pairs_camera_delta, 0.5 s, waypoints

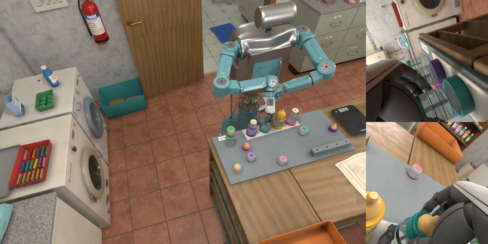R 509 -24 1364, 10 64 77, -15 77 -62, 36, tips 17 19 124, 24 71 126, 1 68 125. L 511 6 1407, 10 97 -21, 99 -11 -3, 43, tips 16 -16 125, 23 -74 125, 4 -75 125. Base. Camera 2063, -9 -64 -76

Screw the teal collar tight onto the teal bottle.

R: position x=+1 y=+0 z=+0 rotation rx=+1.2 ry=+5.5 rz=+7.3 grip=-15 thumb thumb_x=+8 thumb_y=+47 thumb_z=-20 index index_x=-4 index_y=-35 index_z=-15 middle middle_x=+4 middle_y=-15 middle_z=-6 | L: position x=+0 y=+1 z=+1 rotation rx=+0.1 ry=+0.1 rz=-0.5 grip=-15 thumb thumb_x=+5 thumb_y=-49 thumb_z=-20 index index_x=-2 index_y=+32 index_z=-11 middle middle_x=+0 middle_y=+17 middle_z=-6 | base forward=+0 left=+0 turn_left=+0.0
